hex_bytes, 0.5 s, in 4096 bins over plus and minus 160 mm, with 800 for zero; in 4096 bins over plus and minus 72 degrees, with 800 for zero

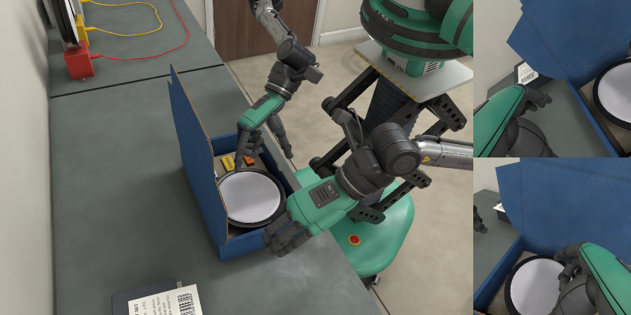R 59 562 536, 15 88 -45, -94 -1 -34, 74, tips 15 -12 123, 18 105 124, 5 48 98, -11 38 83, -20 37 68. L 113 559 369, -5 100 9, 94 1 34, 96, tips 15 12 123, 21 -104 125, 4 -106 125, -13 -107 122, -27 -101 104. Base. Camera 687, 1 72 70, 100 -1 0

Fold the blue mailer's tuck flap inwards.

80080080080080080000080080080080C8008027FB9E28717FFA908D17ABAF78E8800800800800800800000800800800800800800800800800800800800800800800800800800
